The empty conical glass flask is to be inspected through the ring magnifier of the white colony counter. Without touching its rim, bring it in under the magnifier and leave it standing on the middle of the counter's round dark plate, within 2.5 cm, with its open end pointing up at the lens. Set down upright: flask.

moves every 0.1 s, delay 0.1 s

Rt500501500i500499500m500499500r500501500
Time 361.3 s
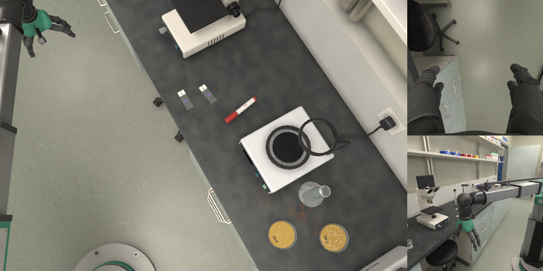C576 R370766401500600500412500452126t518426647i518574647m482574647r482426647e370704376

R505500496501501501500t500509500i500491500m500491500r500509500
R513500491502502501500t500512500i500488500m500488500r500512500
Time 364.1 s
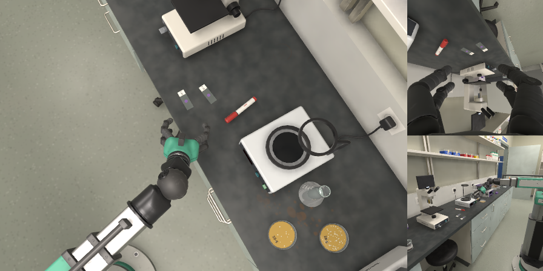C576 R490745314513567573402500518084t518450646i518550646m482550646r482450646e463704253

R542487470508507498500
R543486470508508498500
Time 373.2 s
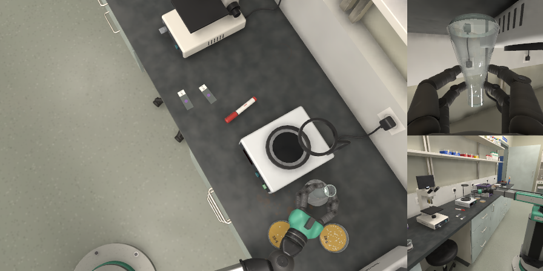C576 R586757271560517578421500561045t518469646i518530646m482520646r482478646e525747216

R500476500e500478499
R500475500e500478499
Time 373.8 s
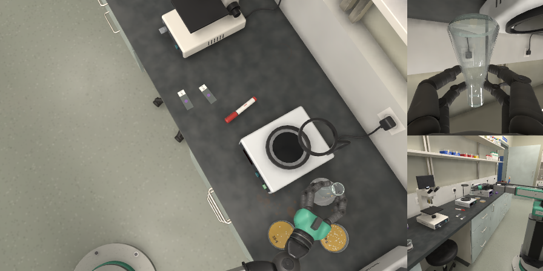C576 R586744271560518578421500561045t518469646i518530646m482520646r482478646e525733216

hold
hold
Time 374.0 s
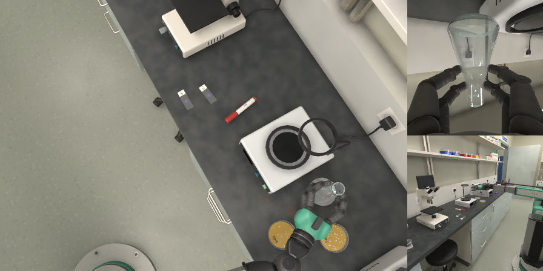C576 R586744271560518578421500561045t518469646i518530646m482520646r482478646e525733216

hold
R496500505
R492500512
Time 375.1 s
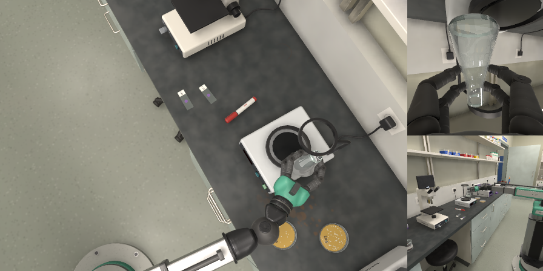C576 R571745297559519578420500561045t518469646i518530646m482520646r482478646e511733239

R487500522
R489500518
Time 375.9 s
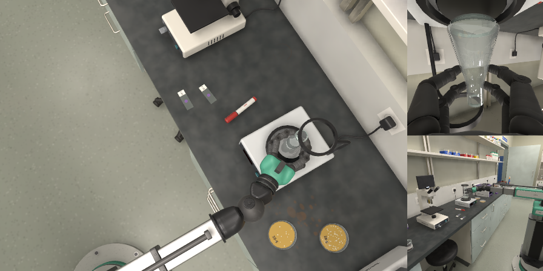C576 R565745308559519578420500560045t518469646i518530646m482520646r482478646e506733248

R500500500
R500505500e500504500
R500511500e500510500
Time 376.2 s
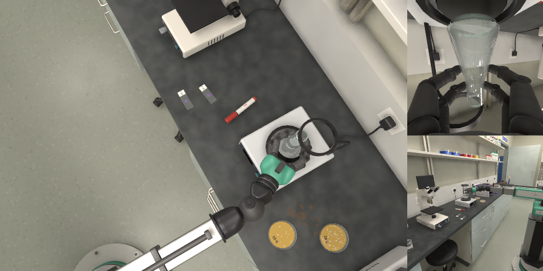C576 R565745308559519578420500560045t518469646i518530646m482520646r482478646e506734248

R500515500e500514500
R500512500e500512500
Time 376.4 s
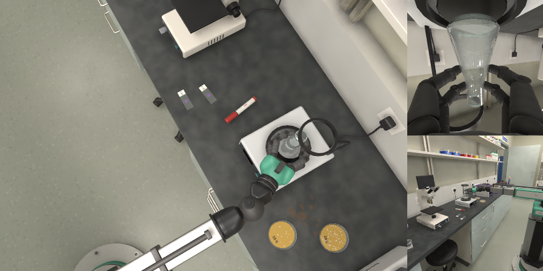C576 R565748308559519578420500560045t518469646i518530646m482520646r482478646e506737248

hold
hold
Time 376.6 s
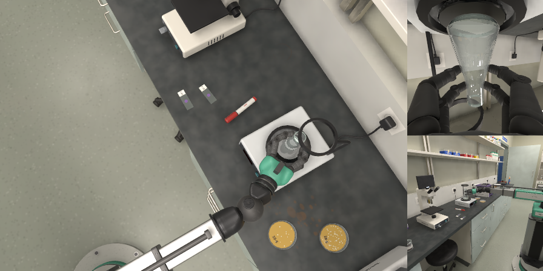C576 R565750308559519578420500560045t518469646i518530646m482520646r482478646e506738248

hold
hold
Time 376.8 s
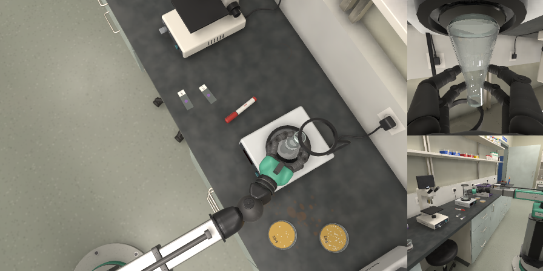C576 R565750308559519578420500560045t518469646i518530646m482520646r482478646e506738248

Rt500508498i500488497m500490497r500511497
Rt500502500i500497500m500497500r500503500
Rt500499500i500501500m500501500r500499500
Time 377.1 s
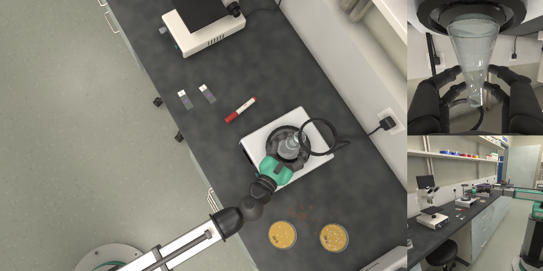C576 R565750308559519578420500560046t518469646i518531646m482521646r482478647e506738248

Rt500498500i500502500m500502500r500498500
Rt500497500i500503500m500503500r500497500
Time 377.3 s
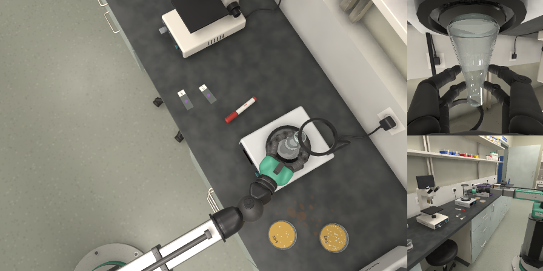C576 R565750308559519578420500560049t518467647i518532647m482523647r482476647e506738248

Rt500495500i500505500m500507500r500493500
Rt500492500i500508500m500516500r500485500
Rt500495500i500505500
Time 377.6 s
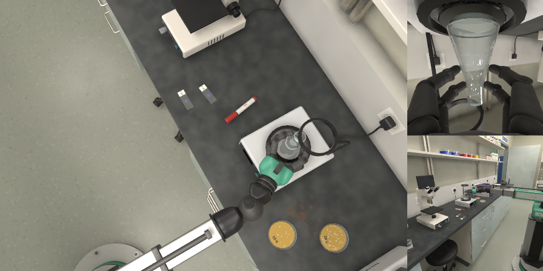C576 R565750308559519578420500560055t518464647i518535647m482526647r482472647e506738248

Rt500498500
hold
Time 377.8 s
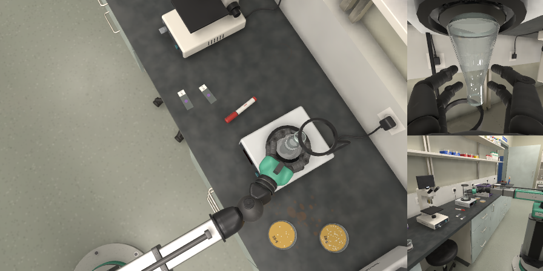C576 R565750308559519578420500560062t518460647i518539647m482537647r482463647e506738248

R499500498t500496500i500506500m500507500r500494500
R495500494t500487500i500514500m500514500r500486500
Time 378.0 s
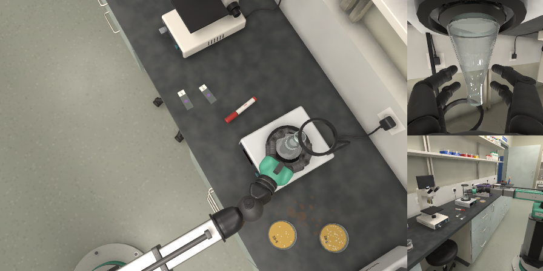C576 R565750308559519578420500560062t518460647i518539647m482539647r482461647e506738247

R491500489499500500500t500485500i500516500m500516500r500484500
R487500483
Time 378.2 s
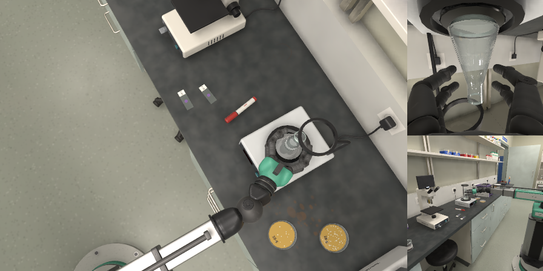C576 R563750306559519578420500560078t518452647i518547647m482547647r482453647e504738245

R484500477
R479500471500500500500
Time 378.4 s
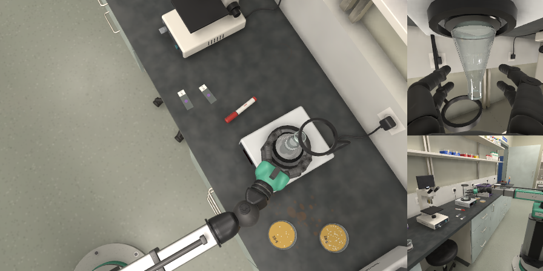C576 R560750302559519578420500560092t518446647i518554647m482554647r482446647e500738241

R477500468
R478500470
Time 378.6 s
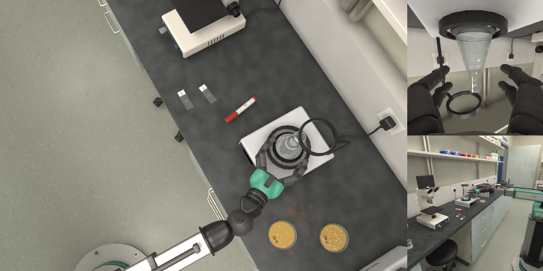C576 R555750295559519578420500560094t518445647i518555647m482555647r482445647e495738234

R481500474
R485500480
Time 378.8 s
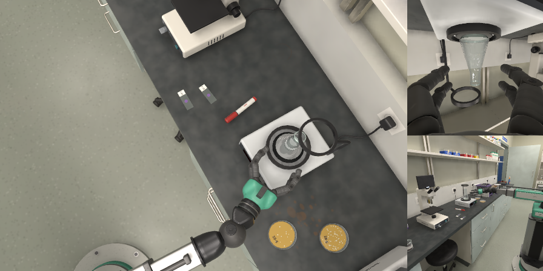C576 R550750289559519578420500560094t518445647i518555647m482555647r482445647e490738229

R490500486
R495500494
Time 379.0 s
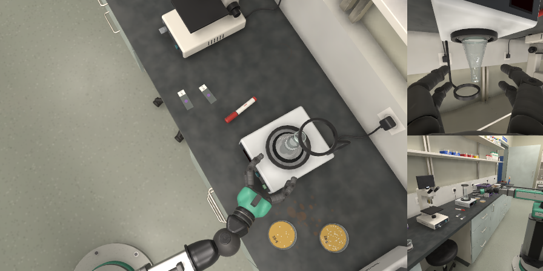C576 R547750285559519578420500560094t518445647i518555647m482555647r482445647e487738226

hold
hold
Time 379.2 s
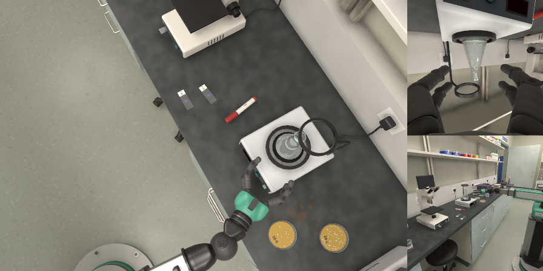C576 R546750284559519578420500560094t518445647i518555647m482555647r482445647e487738225

hold
hold
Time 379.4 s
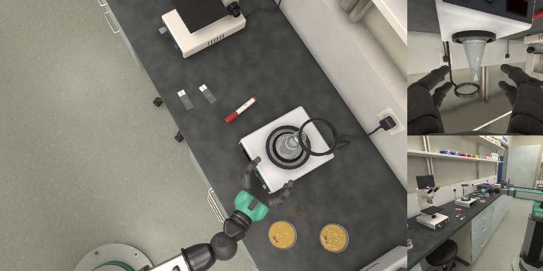C576 R546750284559519578420500560094t518445647i518555647m482555647r482445647e487738226

hold
hold
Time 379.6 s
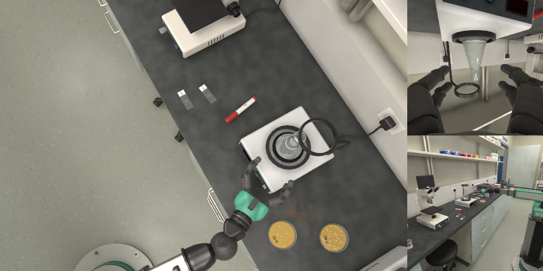C576 R546750284559519578420500560094t518445647i518555647m482555647r482445647e487738226

hold
hold
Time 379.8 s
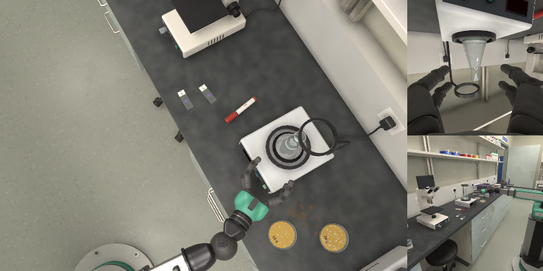C576 R546750284559519578420500560094t518445647i518555647m482555647r482445647e487738226

hold
hold
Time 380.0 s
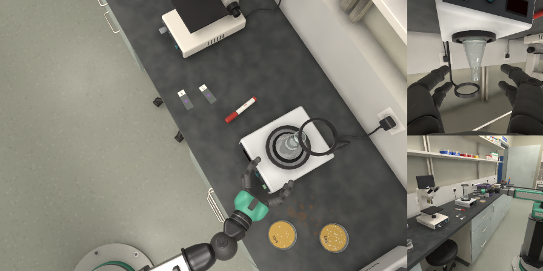C576 R546750284559519578420500560094t518445647i518555647m482555647r482445647e487738226

done
